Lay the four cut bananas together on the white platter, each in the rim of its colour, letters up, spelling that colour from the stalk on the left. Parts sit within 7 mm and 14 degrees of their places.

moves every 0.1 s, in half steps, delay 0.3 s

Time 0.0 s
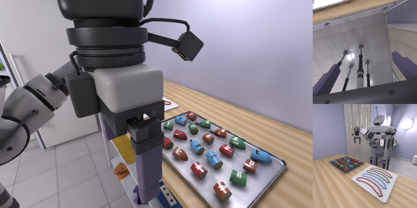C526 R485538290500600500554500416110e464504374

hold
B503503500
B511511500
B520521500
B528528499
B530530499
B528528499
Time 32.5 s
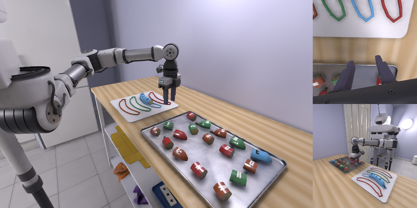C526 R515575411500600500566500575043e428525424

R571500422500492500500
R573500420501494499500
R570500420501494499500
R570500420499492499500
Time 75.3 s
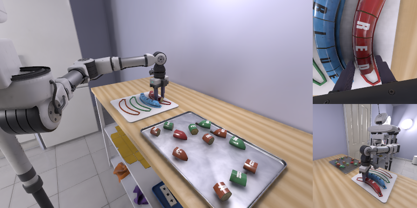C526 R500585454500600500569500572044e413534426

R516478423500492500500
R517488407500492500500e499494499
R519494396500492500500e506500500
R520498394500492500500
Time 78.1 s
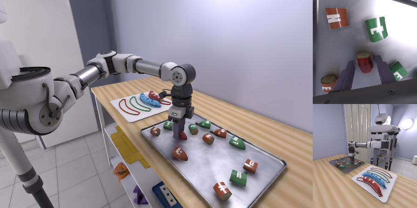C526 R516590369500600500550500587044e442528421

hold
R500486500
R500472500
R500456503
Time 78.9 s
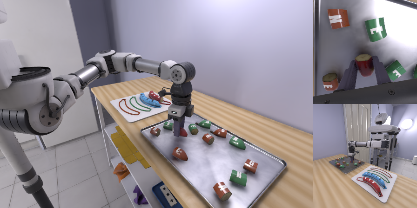C526 R516583370500600500550500587032e441524421

R490478588500502500500e454508512
R489488595
R488496600
R486500601
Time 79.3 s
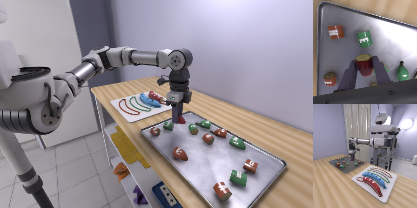C526 R515576382500600500550500587032e432524423

R488502600500502500500
R488502600
R488500600
R488500600501502501500
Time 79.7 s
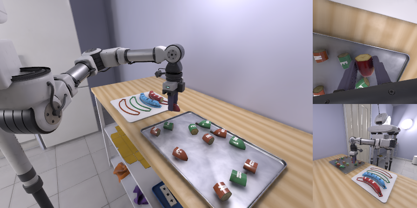C526 R512575404500600500550500586032e423526425

R488500600
R489504595
R489508590
R489514577500502500500
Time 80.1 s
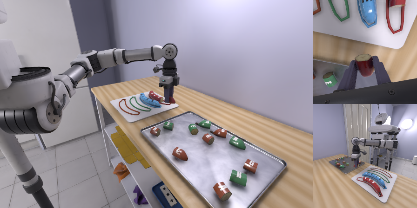C526 R510575425500600500552500585032e420528425

R492518566
R495518547
R496512529
R499506513
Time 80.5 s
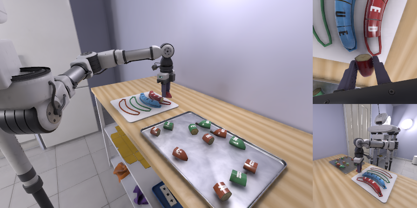C526 R507577443500600499553501585032e419530425

hold
R500500500
hold
hold
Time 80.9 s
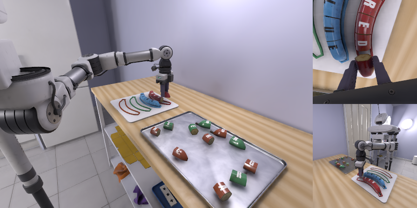C526 R507579449500600499553501585032e420531426

hold
R501512499
R500526500
R499536501500502500500
R497536500
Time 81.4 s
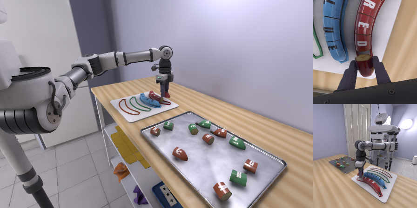C526 R507580449500600500553500585032e420531426

R497530500500502500500
R497520500500502500511
R499510501500500500500
R499504501500498500500
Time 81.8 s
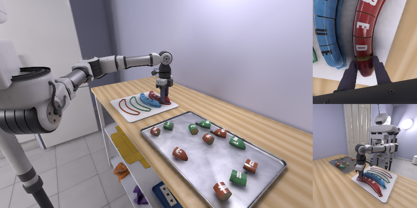C526 R506587449500600500554500584032e419535426

hold
R500500500500498500500
hold
hold
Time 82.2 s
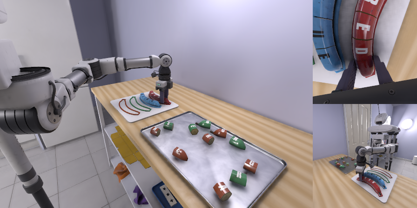C526 R506589449500600500553500585043e419535426

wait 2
R500486500
R500472500
R503456497
R507448490
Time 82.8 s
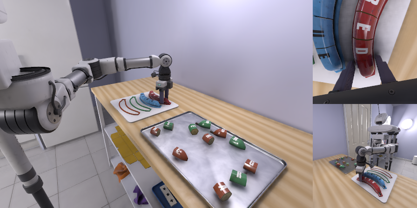C526 R506589449500600500553500585043e419535426

R519454474500498500500
R532466453
R545478433500496500500
R556488421500494500500
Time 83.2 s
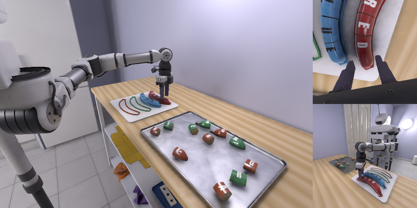C526 R507579448500600500553500585043e420530425

R561494412500494500500
R562498411500494500500
R561500409500494500500e559502489
R561500409500494500500
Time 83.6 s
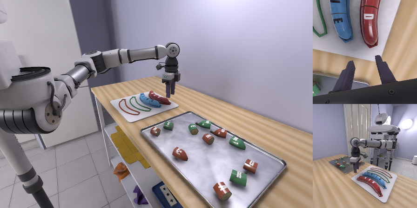C526 R517575433500600500550500587043e429527424

R564502409499494499500
R562502411499494499500
R560506414500496500500
R556510418501496499500
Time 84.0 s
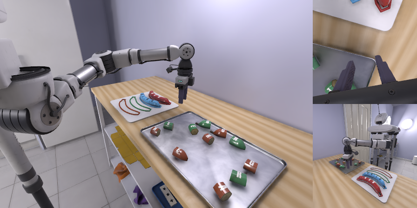C526 R530575413500600500546500589043e443527421

R549516428501496499500
R540520441500496500500
R529520459
R519516474499498499500
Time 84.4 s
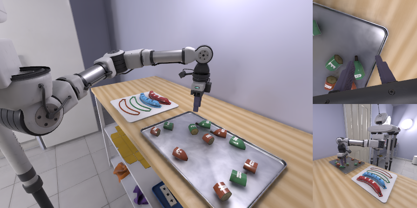C526 R543576395500600500543500591043e456527415

R508508488
hold
hold
R500518497
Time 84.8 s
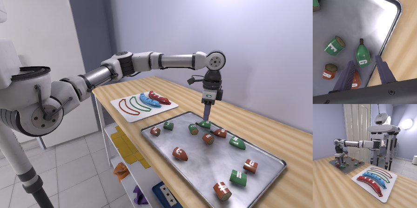C526 R548580387500600500541500591043e462528412

R501538496
R501546496
R500542497500502500488
R500526500
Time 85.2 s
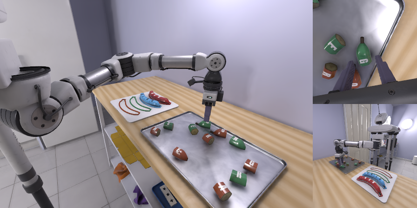C526 R548583386500600500541500591043e462530413

R500512500500500500500
hold
R500500500
hold
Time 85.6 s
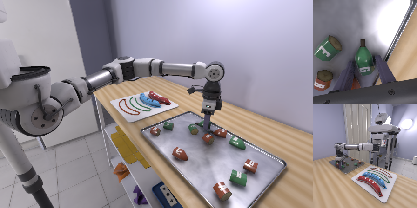C526 R549590386500600500541500591043e462533413

hold
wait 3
R500486500
R500472500
R499456501
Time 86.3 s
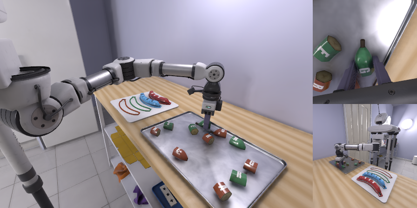C526 R549590386500600500541500591033e462533413

R492448506500502500500
R474452520500508500500
R458464535500514500500
R441472549500518500500
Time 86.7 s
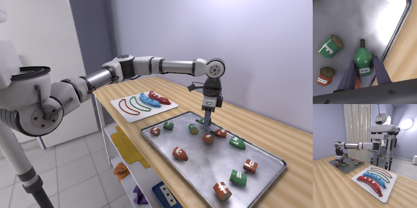C526 R548583386500600500541500591033e461529413

R429476557500522500500
R422486562500524500500
R420496565500526503500
R420500565500526503500e418514525
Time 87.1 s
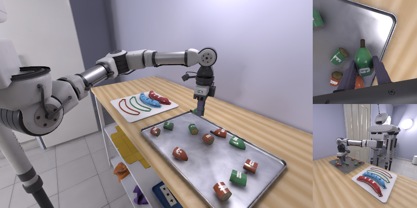C526 R538576395501600500551500586033e448526419

R420500565499526501500
R420500565500524500500
R420500565500524500500
R420500565499526501500
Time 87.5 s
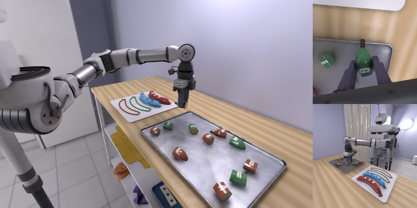C526 R521575408500600500567500575033e430528424

R421500566499526501500
R421500566501524501500
R420500565501524501500
R420500565500526500500
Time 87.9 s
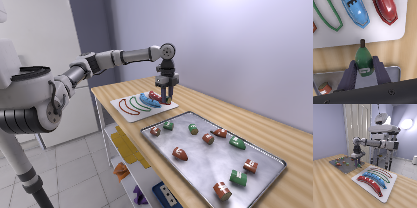C526 R502575424500600500581500559033e412530426

R420500565500526500500e429496486
R420500565499526501500e433480482
R420500565500524503500
R424504563500524500500
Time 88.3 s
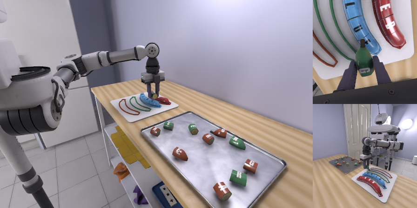C526 R487575436501600500589499545033e396531424

R428510559500524500500
R437514551500520500500
R448516542501516501500
R462516530501512501500
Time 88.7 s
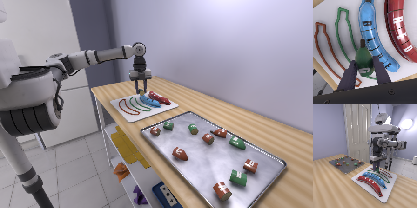C526 R470575450500600500596500528033e384531420

R475512518500508500500
R489506509
hold
hold
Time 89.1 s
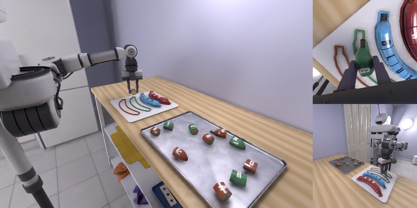C526 R460579458500600500599500517033e379533419

R500500500
R500502500
R500514500
R500528500
R500536500
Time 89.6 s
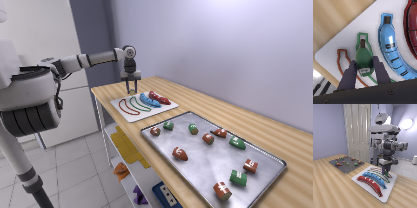C526 R459579459500600500599500516033e379533418

R501536499
R500528500
R500520500500500500511
R500512500
